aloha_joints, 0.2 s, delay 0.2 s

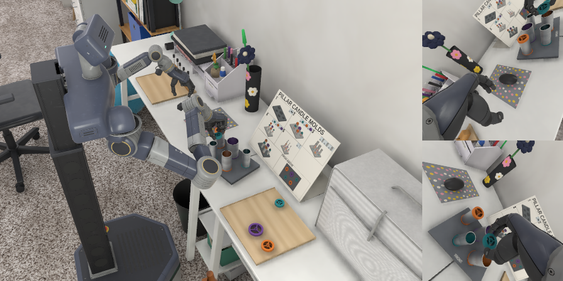R joints 25 66 -80 106 35 -84 36, 488 -25 166, 13 -19 -97, 84 55 1, 32, tips 15 22 124, 24 69 125, 6 69 125, -10 43 56, -22 42 50. L joints 84 53 -70 108 67 -81 -15, 441 330 162, 0 -1 -100, -91 42 0, 55, tips 15 -12 125, 24 -82 125, 6 -81 125, -10 -40 66, -22 -39 59. Torso joints 521. Base. Camera -19 -1336 1323, 26 72 -65, 94 -35 -1
[1.471, 0.933, -1.216, 1.878, 1.177, -1.410, -0.257, 0.57, 0.015, -0.012, 0.125, 0.024, -0.082, 0.125, 0.006, -0.081, 0.125, -0.010, -0.040, 0.066, -0.022, -0.039, 0.059, 0.441, 1.153, -1.403, 1.847, 0.619, -1.458, 0.623, 0.33, 0.015, 0.022, 0.124, 0.024, 0.069, 0.125, 0.006, 0.069, 0.125, -0.010, 0.043, 0.056, -0.022, 0.042, 0.050, 0.521, 0.000, 0.000, 0.000]

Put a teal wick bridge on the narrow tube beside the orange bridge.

[1.472, 0.932, -1.216, 1.878, 1.176, -1.409, -0.257, 0.57, 0.015, -0.012, 0.125, 0.024, -0.082, 0.125, 0.006, -0.081, 0.125, -0.010, -0.040, 0.066, -0.021, -0.039, 0.060, 0.373, 1.137, -1.467, 1.832, 0.558, -1.447, 0.675, 0.17, 0.017, 0.034, 0.122, 0.023, 0.062, 0.123, 0.006, 0.064, 0.123, -0.010, 0.043, 0.056, -0.022, 0.042, 0.050, 0.521, 0.000, 0.000, 0.000]
